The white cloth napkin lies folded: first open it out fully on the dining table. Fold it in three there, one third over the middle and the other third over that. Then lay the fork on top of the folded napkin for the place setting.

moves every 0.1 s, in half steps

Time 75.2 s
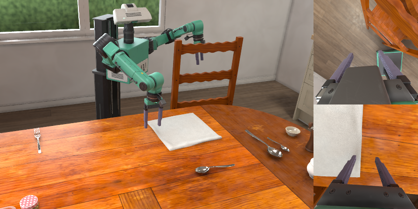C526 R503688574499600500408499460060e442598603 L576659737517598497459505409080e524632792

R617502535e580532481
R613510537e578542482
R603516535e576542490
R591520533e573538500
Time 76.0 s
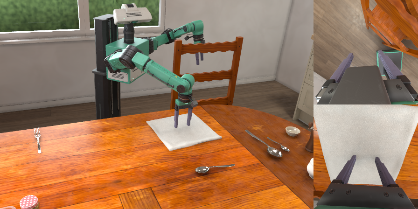C526 R538694586499600500408499460060e471611602 L576659738517598497459505409080e524632793

hold
hold
hold
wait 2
R496498498
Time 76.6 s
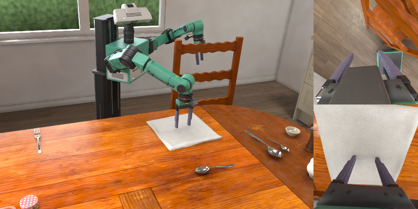C526 R538694586500600500408500460060e471611602 L576659738517598497459505409080e524632793

hold
hold
hold
R498510499
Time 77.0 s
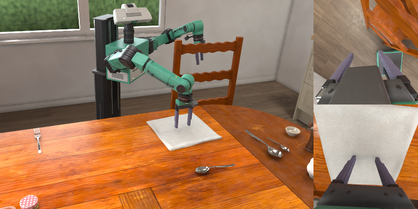C526 R538694586500600500408500460060e471611602 L576659738517598497459505409080e524632793

R498520499
R497524501
R497520501
R497510501
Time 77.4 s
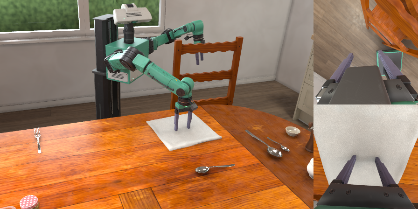C526 R538698586500600500408500460060e472612601 L576659738517598497459505409080e524632793

hold
hold
hold
R488502503
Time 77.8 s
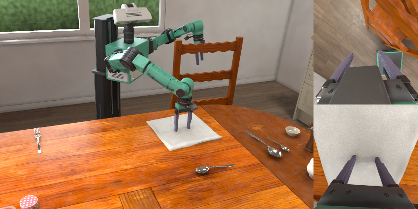C526 R538699586500600500408500460060e472612601 L576659738517598497459505409080e524632793

R464502509500502500500
R440502513500504500500
R428502516500504500500
R423502516502504501500
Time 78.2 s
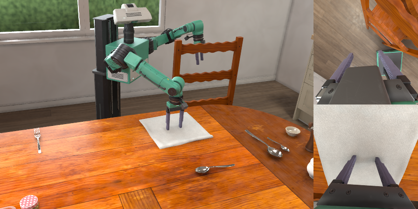C526 R526699588501600499407501463059e462608599 L576659738517598497459505409080e524632793

R422502518501504503500
R422502518501504503500
R422502518502504501500
R421502520500504500500
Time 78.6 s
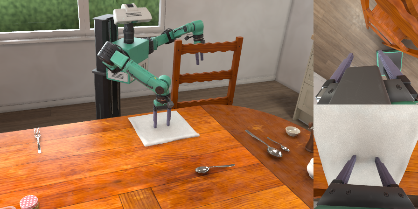C526 R510699592501600500406501465059e447606598 L576659738517598497459505409080e524632793

R420502519499504502500
R427502518501504503500
R439502515502504501500
R457502510
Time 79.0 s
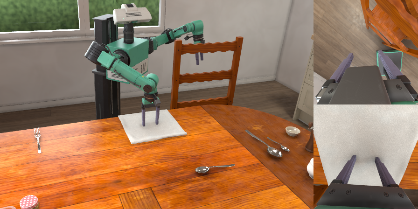C526 R496698595501600499405501468059e432607599 L576659738517598497459505409080e524632792

R478502505501502503500
hold
hold
hold
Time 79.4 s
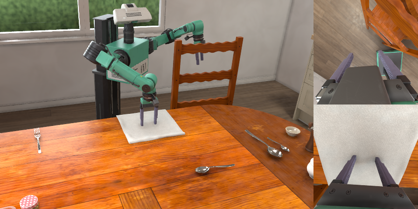C526 R495699596500600500405500469060e430607599 L576659738517598497459505409080e524632792

R497482505502500501490
R502464514502500501490
R512470539505498503488
R520488563510498503500
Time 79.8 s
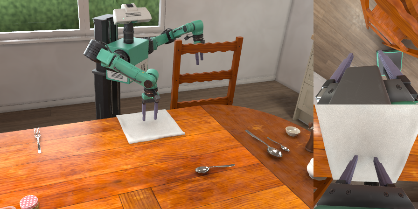C526 R497694602499600503405500468049e431605600 L576659738517598497459505409080e524632792

R523500571512500503500
R524502570512500503500
R522502569512500503500
R522500569512500503500
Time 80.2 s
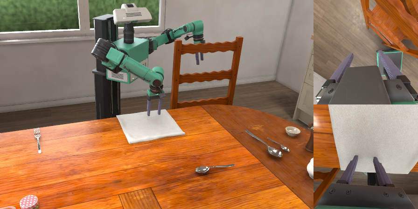C526 R502694617495599511405499468048e439603600 L576659738517598497459505409080e524632792

R522500569511500501500
R521502566511500501500
R519502558511500501500
R517502548508500502500
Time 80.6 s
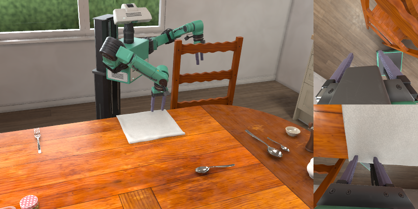C526 R507695630493598518405499467048e449601601 L576659738517598497459505409080e524632792

R508500529506500501500
hold
hold
hold
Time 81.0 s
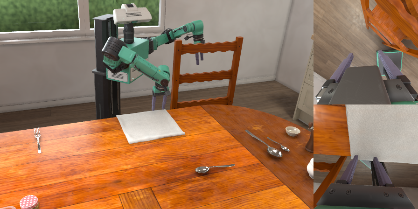C526 R507695632493598520405500467048e451601601 L576659738517598497459505409080e524632793

R504510502496500498500
R507518503493500497500
R505514504e515502501
R501504503498500499500e504506497
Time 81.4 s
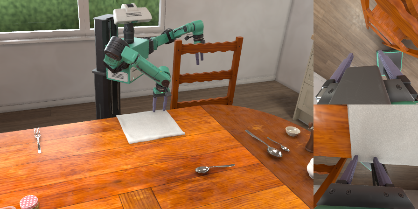C526 R509698633494598516405500467048e454601602 L576659738517598497459505409080e524632792

hold
hold
hold
hold
R498502499
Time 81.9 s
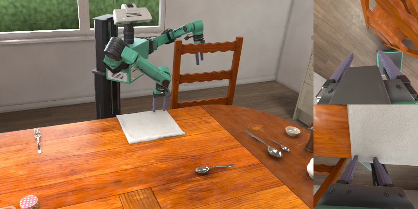C526 R509698633494598516405500467048e454601601 L576659738517598497459505409080e524632792

R498504499e501508494
Re501508494
hold
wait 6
R498500499500500500490
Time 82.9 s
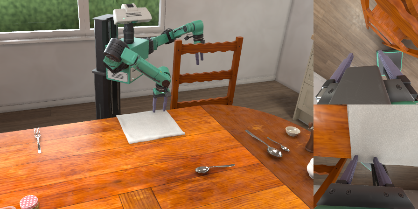C526 R509698633494598516405500467048e454603601 L576659738517598497459505409080e524632792

R498500499500500500490
R498500499500500500490
R497500501500500500490
R497500501500500500490
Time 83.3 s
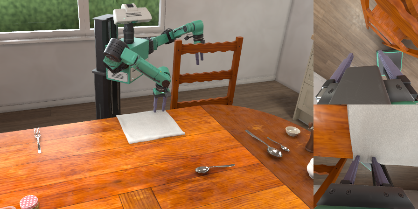C526 R509698633494598517405500467038e454603601 L576659738517598497459505409080e524632792

R498500499500500500490
R498500499500500500490
R497500501500500500490
R497500501500500500490
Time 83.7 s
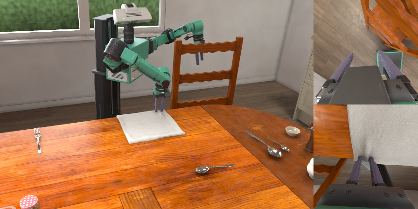C526 R509698633494598517405500467018e454603601 L576659738517598497459505409080e524632792

R498500499500500500490
R498500499500500500491
R498500499500500500491
R499500502500500500495
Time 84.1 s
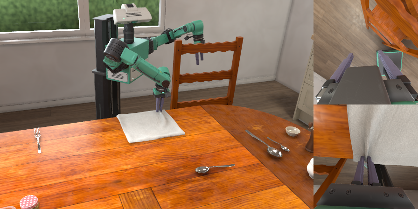C526 R509698633494598517405500467003e453603601 L576659738517598497459505409080e524632792

hold
hold
R498500499
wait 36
R502478492500502491500
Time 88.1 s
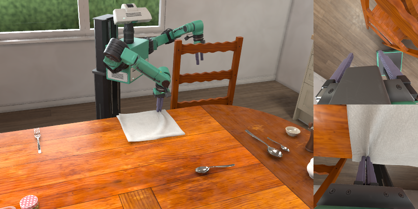C526 R509698633494598517405500467002e454603601 L576659738517598497459505409080e524632792

R505450480501502480500
R509424464499502470500
R513408451498502468500
R519404438497502465500
